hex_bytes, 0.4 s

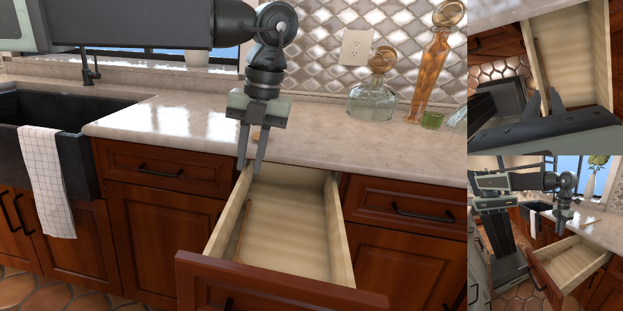R 41 247 494, -9 100 2, 97 9 -22, 22. Camera 1201, 2 42 91, 100 -4 0

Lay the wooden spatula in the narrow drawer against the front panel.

84B7BB7FE8337F17E1CCC
